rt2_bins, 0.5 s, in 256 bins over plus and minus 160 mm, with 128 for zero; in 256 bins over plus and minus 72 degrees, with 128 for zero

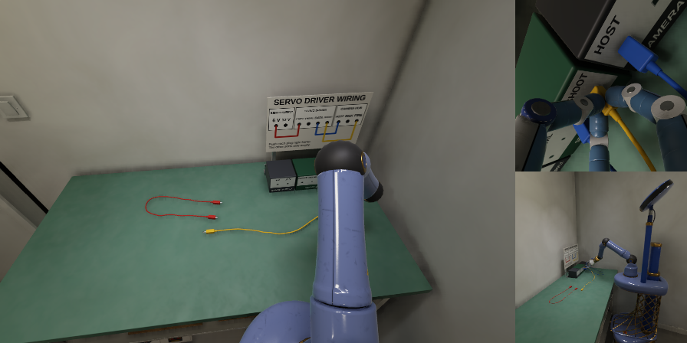R 659 -261 62, 78 1 -63, -63 0 -78, 7, tips 0 -5 143, 13 6 145, -13 5 145. Base. Camera 23 141 752, 73 -9 -68, -12 -99 0

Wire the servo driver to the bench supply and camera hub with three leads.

0 106 168 156 127 134 138 189 128 112 131 137 134 130 119 134 130 128 128 128
